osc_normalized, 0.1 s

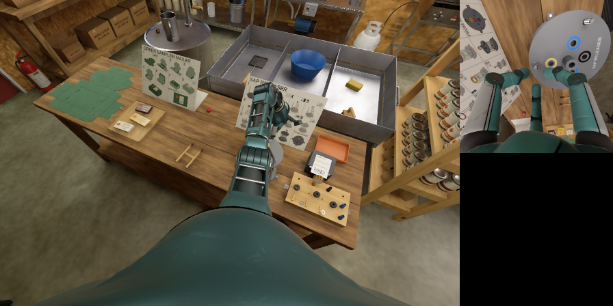R 639 -169 240, 0 0 -100, -40 91 0, 28, tips 0 -22 153, 20 11 153, -19 11 153. Base. Head 1 57. Camera 100 2 900, 54 1 -84, 3 -100 0

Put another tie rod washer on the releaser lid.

[0.000, 0.000, 0.000, 0.000, 0.000, 0.000, 0.83, 0.000, 0.034, -0.012, -0.045, -0.026, -0.019, 0.040, -0.020, -0.019, 0.000, 0.000, 0.000, 0.000, 0.000]
